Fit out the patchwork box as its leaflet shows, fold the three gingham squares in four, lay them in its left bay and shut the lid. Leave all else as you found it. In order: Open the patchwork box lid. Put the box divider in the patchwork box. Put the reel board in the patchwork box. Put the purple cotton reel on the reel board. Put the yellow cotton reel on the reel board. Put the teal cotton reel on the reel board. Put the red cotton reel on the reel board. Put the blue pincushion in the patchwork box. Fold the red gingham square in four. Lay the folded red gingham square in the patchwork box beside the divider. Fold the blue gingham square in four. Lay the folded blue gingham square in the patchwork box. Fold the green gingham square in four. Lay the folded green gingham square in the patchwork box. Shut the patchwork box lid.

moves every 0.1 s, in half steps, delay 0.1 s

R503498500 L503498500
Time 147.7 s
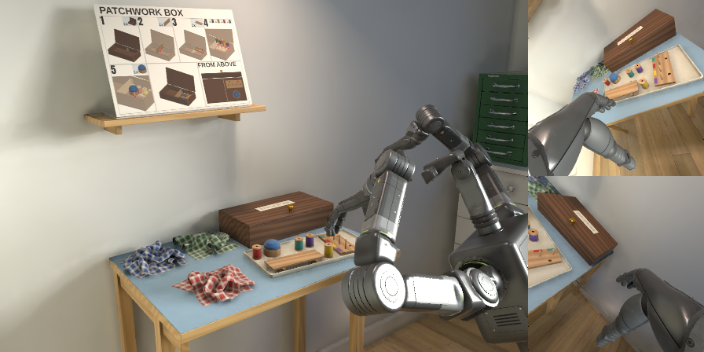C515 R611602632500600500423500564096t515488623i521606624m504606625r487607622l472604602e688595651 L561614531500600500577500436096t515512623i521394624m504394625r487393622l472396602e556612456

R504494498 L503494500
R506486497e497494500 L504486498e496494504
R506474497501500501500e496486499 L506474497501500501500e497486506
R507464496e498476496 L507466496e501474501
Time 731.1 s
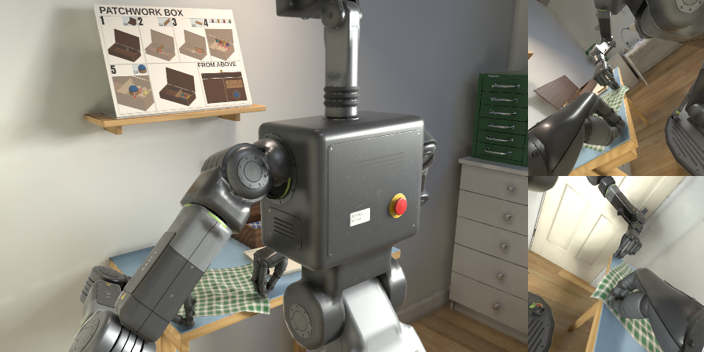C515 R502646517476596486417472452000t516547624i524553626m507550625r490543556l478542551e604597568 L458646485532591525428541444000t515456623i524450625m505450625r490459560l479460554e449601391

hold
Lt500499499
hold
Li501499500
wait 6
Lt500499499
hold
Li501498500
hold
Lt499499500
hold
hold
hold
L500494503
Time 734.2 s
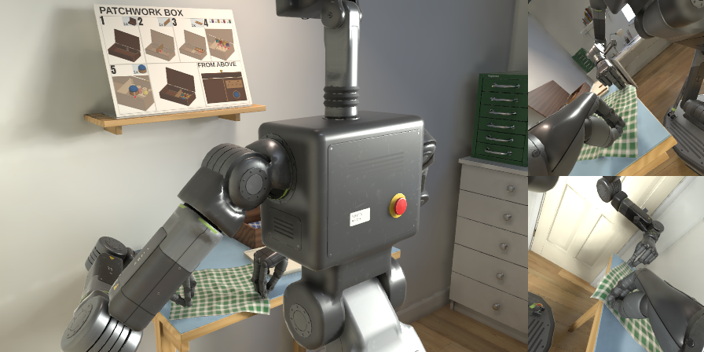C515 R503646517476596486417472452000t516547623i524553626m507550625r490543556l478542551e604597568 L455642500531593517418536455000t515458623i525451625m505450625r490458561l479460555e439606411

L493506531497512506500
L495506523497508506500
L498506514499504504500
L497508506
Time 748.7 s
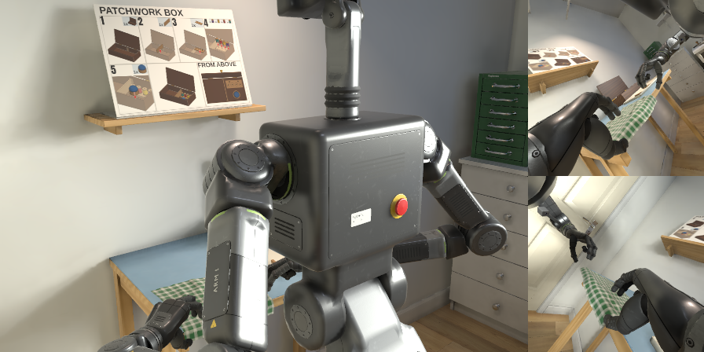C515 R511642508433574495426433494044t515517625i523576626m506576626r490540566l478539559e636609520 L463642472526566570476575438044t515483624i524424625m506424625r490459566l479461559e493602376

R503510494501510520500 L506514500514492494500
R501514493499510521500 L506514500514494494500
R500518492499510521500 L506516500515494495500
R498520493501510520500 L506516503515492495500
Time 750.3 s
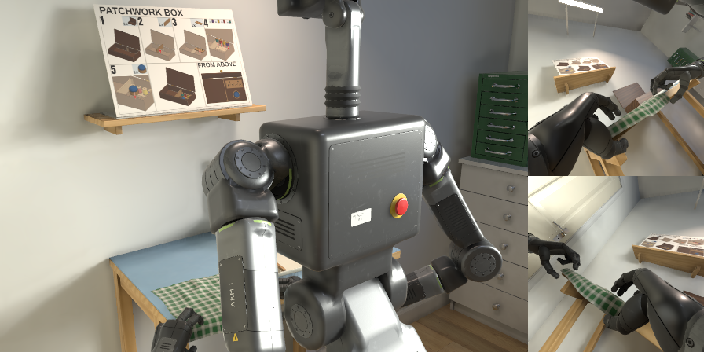C515 R504652510411545509455411505044t515517625i523576626m506576626r490540566l478539559e627618506 L462652479522546586489589456044t515483624i524424625m506424625r490459566l479461559e500615390

R495498506
L499500504
hold
hold
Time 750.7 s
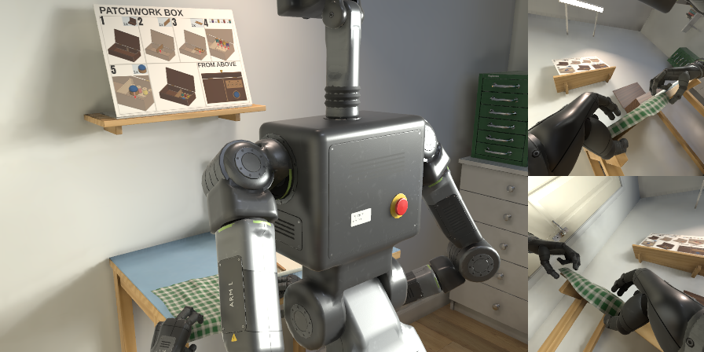C515 R503652511411545509455411505044t515517625i523576626m506576626r490540566l478539559e626619507 L462652480522546586489589456044t515483624i524424625m506424625r490459566l479461559e499615391

hold
hold
hold
R497500503
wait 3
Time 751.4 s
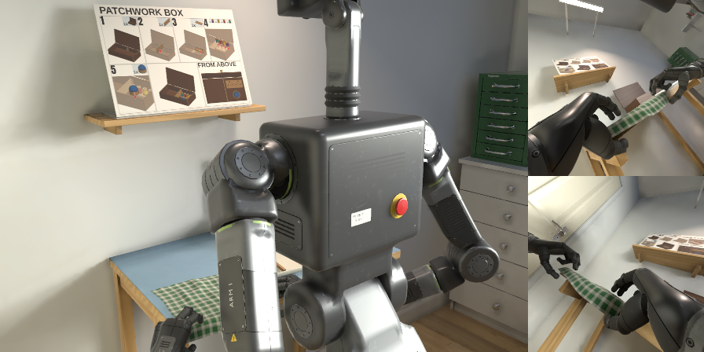C515 R503652511411545509455411505044t515517625i523576626m506576626r490540566l478539559e626619507 L462652481522546586489589456044t515483624i524424625m506424625r490459566l479461559e499615391

Rt500495500i500505500m500505500
R500498500t500494500i500506500m500506500
R501496499
R500494497t500499500i500501500m500501500
R499494499t500495500i500505500m500505500
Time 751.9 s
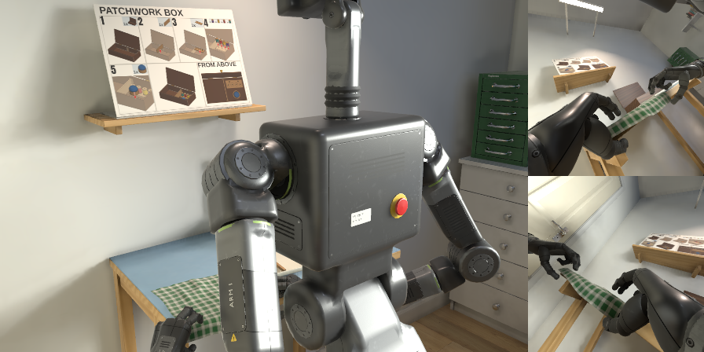C515 R503652510411545509455411505054t515512625i523581626m506582626r490540566l478539559e626619507 L462652481522546586489589456044t515483624i524424625m506424625r490459566l479461559e499615391

R497496497t500492500i500508500m500508500
R496498496
R494498495t500498500i500501500m500501500
R494500497t500497500i500503500m500503500
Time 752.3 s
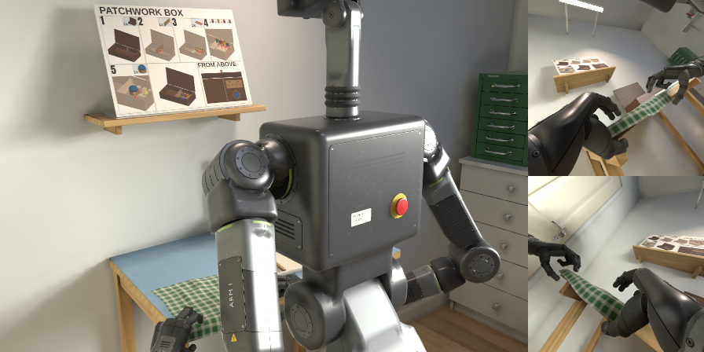C515 R503651509411545509455411505069t515505625i523589626m506589626r490540566l478539559e626619506 L462652481522546586489589456044t515483624i524424625m506424625r490459566l479461559e499615391

R496500499
R494502500
R496504502
R494504503
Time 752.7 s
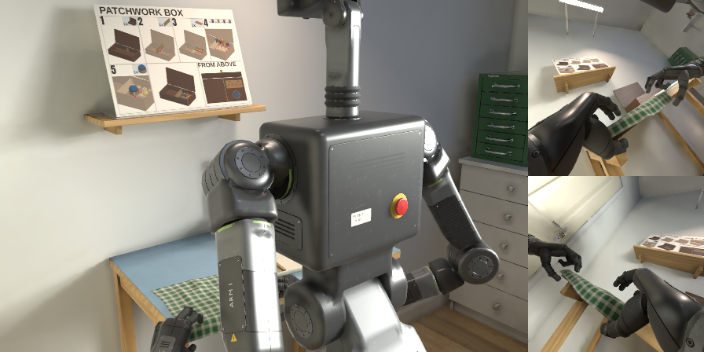C515 R502651509411545509455411505073t514503625i524591626m506591626r490540566l478539559e625619505 L462652481522546586489589456044t515483624i524424625m506424625r490459566l479461559e499615391

R494504503
R496504504
hold
hold
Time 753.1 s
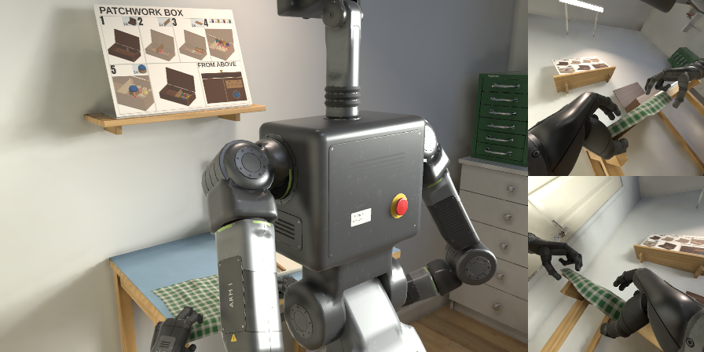C515 R501652509411545509455411505074t514503625i524591626m506591626r490540566l478539559e624620506 L462652481522546586489589456044t515483624i524424625m506424625r490459566l479461559e499615391

R499500501
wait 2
R497500503503500500500
R496498504504498498500
R493498504507496498500
R492498506508494500500
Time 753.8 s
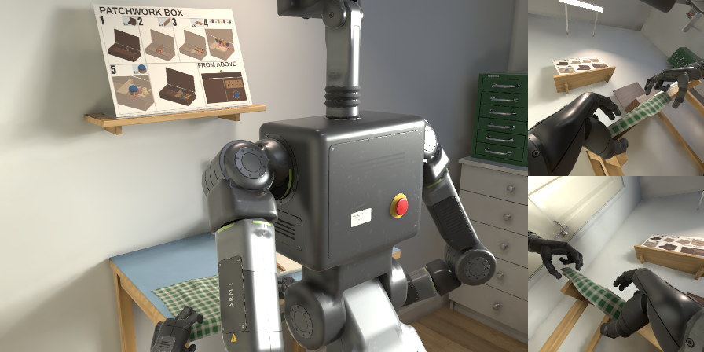C515 R500652509411546510455411503074t514503625i524591626m506591626r490540566l478539559e623620506 L462652480522546586489589456044t515483624i524424625m506424625r490459566l479461559e499615391

R490498507510494498500r500499501
R490498507510494498500
R490498507511494500500
R490498507511494500500
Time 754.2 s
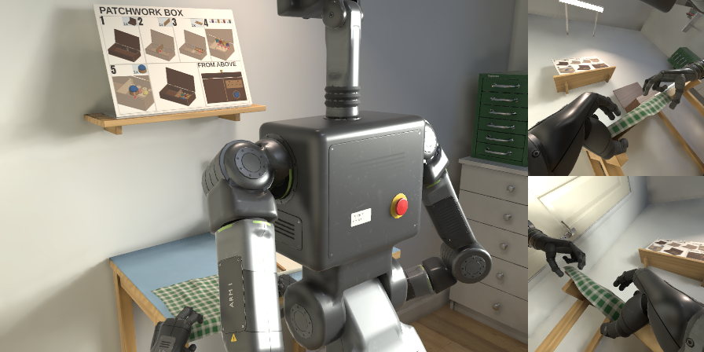C515 R499652510412546509454411495074t514503625i524591626m506591626r490540566l478539559e622621510 L462652481522546586489589456044t515483624i524424625m506424625r490459566l479461559e499615391

R493498504507496498500r500501500
R495496506504498498500
R497494503503498500500
R499492501
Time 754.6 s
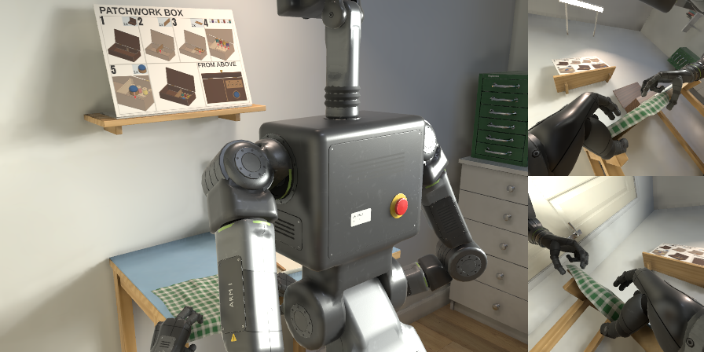C515 R497652511412546509453412488074t514503625i524591626m506591626r490540567l478539559e621621513 L462652481522546586489589456044t515483624i524424625m506424625r490459566l479461559e499615391

R500492500
R503492500t501501500i500499500m500498500
R504494498t501502500i500501500m500499499r500500499
R506496497t501507500i500498500m500496499r500500498l501500498
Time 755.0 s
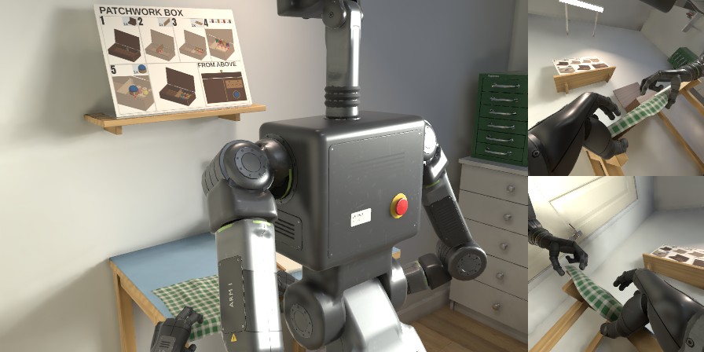C515 R497650511411545509454412487074t515503625i524591626m506591626r490540567l478539559e622621513 L462652481522546586489589456044t515483624i524424625m506424625r490459566l479461559e499615391

R506498497497502500500t500502500i500497500m500498500r500500499l501500500
R506498497t500503500i500498500m500497500
R506498497496502502500t499500500r500500501l500500501
R508498497494502500500t500503500i500497500m500497500
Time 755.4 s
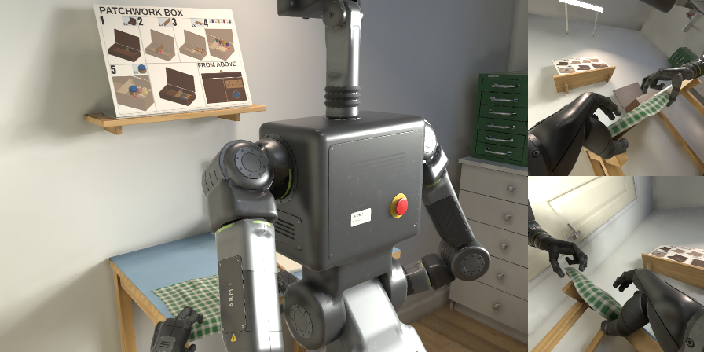C515 R498650510411545509454412489067t515507625i523589626m506588625r490540565l479539559e623620512 L462652481522546586489589456044t515483624i524424625m506424625r490459566l479461559e499615391

R508498497494502500500t500502500
R508498497496502502500t500504500m500496500
R508496497496502502500i500497500
R508494497497502500500i500496500
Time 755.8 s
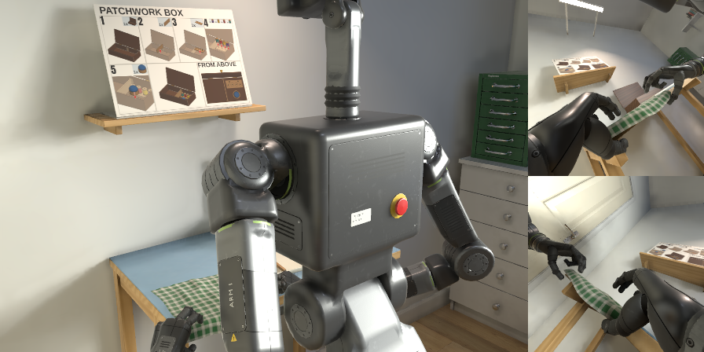C515 R500649509411545509454411492061t515509625i523586626m506585625r490540566l479539559e624620510 L462652481522546586489589456044t515483624i524424625m506424625r490459566l479461559e499615391

Rt500500499i500501500
R501498501t500505500i500499500m500497500r500500499l500500499
Rt500501500i500499500m501500500r499500500l500500501
Rt500505500i500497500m500498500r500500499l500501500
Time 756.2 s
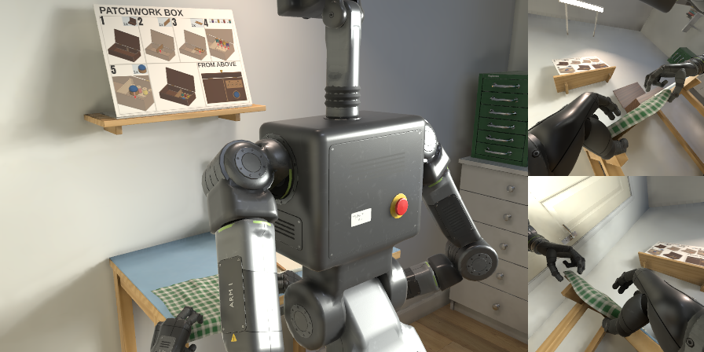C515 R501649508411545509454411494058t515511624i523585626m506583625r490540566l479539559e626619509 L462652481522546586489589456044t515483624i524424625m506424625r490459566l479461559e499615391

Rt500498500m500501500r500500501l500500501
Rt500501500i500498500m500498500
R501500501t500502500i500499500
R503498500497500500500t499500500i500500499m500499500 L499496501
R506498497t500502500i500499500m500499500 L499492501
R507496496497502500500t500499500i500498500 L500490503
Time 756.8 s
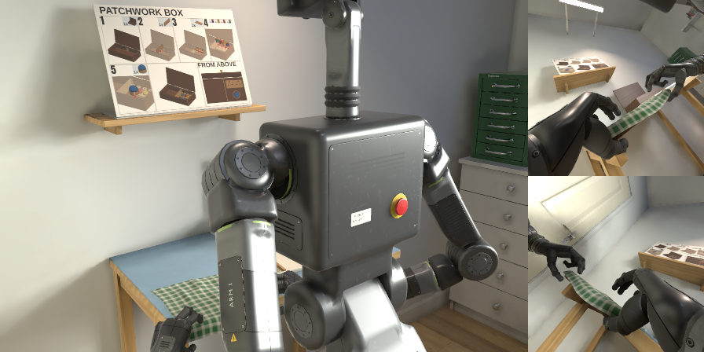C515 R502649508411545509454411494051t515515624i523581626m506580625r490540566l478539560e626619509 L462652481522546586489589456044t515483624i524424625m506424625r490459566l479461559e499615391

R507494496 L500490503
R507492496t500502500i500497500m500497500 L500490503t500499500i500501500m500501500
R507492496497502500500t500503500i500499500m500498500r500500499l500500499 L497490503t501494500i500503500m500503500r500500499l500500499
R507492496494502500500t500501500m500499500 L499490501t500499500i500501500m500501500r500500501l500501500
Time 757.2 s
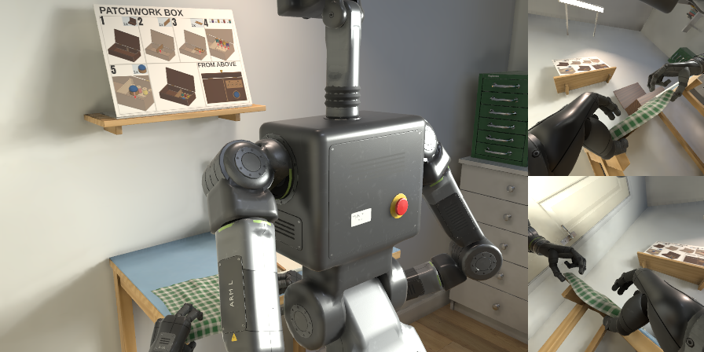C515 R503648507411545509454411496050t515514624i523580626m506579625r490540566l478539560e627618507 L462650481521546586489589456044t515483624i524424625m506424625r490459566l479461559e499615390

R506492497494502500500t500502500i500498500m500499500 L499488501l500500501
R506490500496502502500t500507499i500495499m500496499r500500498l501500499 L500488500r500500501l500500501
R504490501496502502500t500503500i500497500m500497500r500500501l501500500 L500490500
R501492501497502500500t500503500i500498500m500498500r500500501 L500490500t500497500i500503500m500503500
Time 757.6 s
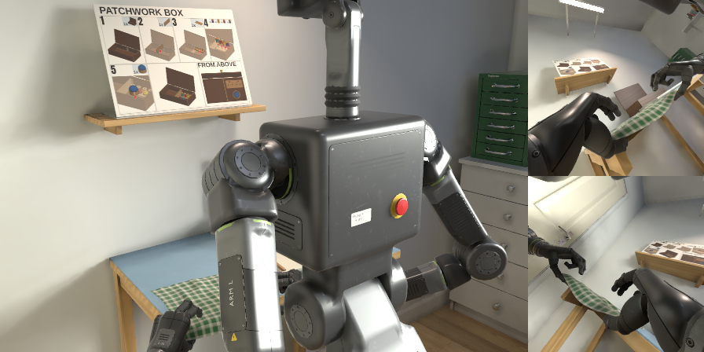C515 R505646506411545509454411499043t515518624i523577625m506576625r490540565l478539559e629617505 L462648481522546586489589456041t515481624i524425625m506425625r490460566l479461560e499614389

R500494503496502499500t500498500i500501500m500500501l500500501 L499490501t500496500i500502500m500502500r500500499l500500499
R500494503494502500500t500502500i500499500m500499500 L499490501t500500501i500501500m500501500
R499494504496502502500t500499500 L500490500t500499500i500501500m500501500
R497496506497502500500t500502500m500498500 L500492500t501492499i499505499m500504499r500500499l500500499
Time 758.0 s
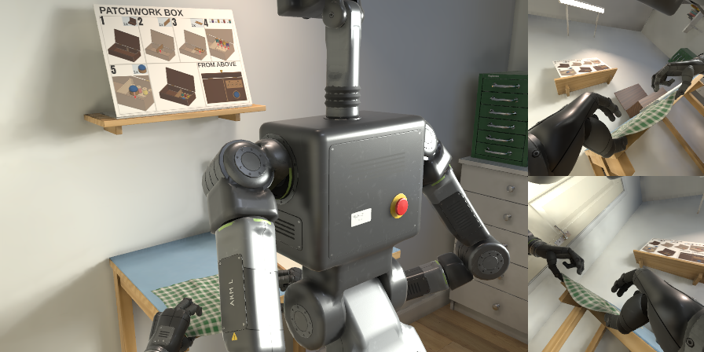C515 R505645506411546509454411503040t515520624i523575625m506574625r490540566l479539560e630616504 L462646480522546586489589456037t515479624i524427625m506427625r490460566l479461559e500613388

R497498506497502500500t500509499i500496500m500495499r500500498l500500498 L500494500t500499500i500501500m500501500r500500501l500500501
R497498506t500499500i501500500m501500500r499500500l501500500 Lr500500501
Rt500499500i500499500m500501500r500500501l500500501
Rm500502501r500500501l500500501 L500498503m500499500
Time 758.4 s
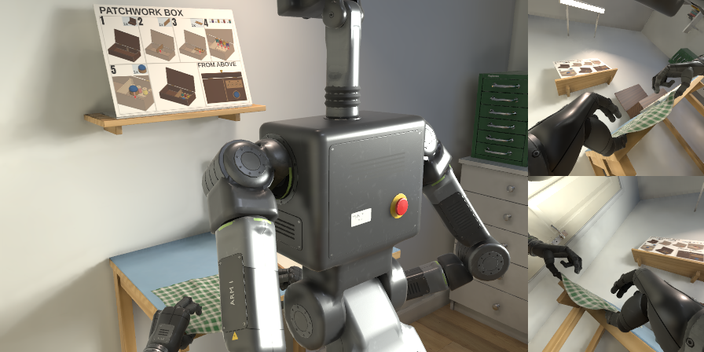C515 R505644507411545509455411505031t515525624i524572625m506571625r490540565l479539559e630616503 L462645480521546586489589456034t515477624i524429625m506429625r490460566l478461560e500613387

Ri500499500
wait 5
Rm500499499 L499498501t500499500
R500502503t500504500i500498500m500497499r500500499l500500499 Lt500494499i500502500m500502500r500500499l501500499
R502504504t500501500m500497500r500500499l501500500 L497502500t500497500r500501500
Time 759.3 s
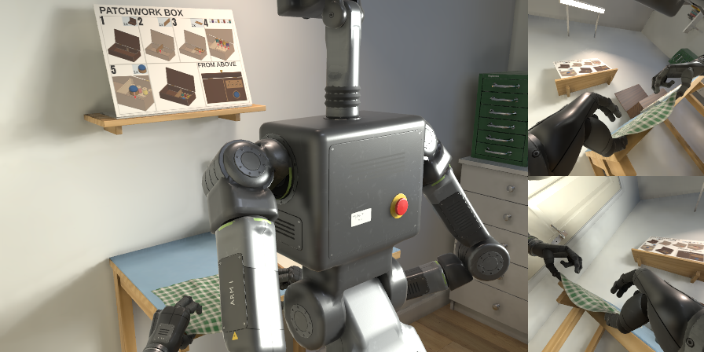C515 R505644507411545509455411505035t515522624i524572625m506572625r490540566l478539560e629616503 L462644480522546586489589456035t515478625i524428625m506428625r490460566l478461560e500613387

R503506503t500504500i500495500m500496500r500500501 L499504499t500495500i500505500m500505500r500501500
R503506500t500503500i500495500m500496500r500500501 L499506499t500497500i500505500m500505500r500500501
R503506500t500506500i500495500m500495500 L499506499t500496500i500505500m500505500r500499500
R501506501t500503500i500495500m500495500 L499506499t500496500i500505500m500505500
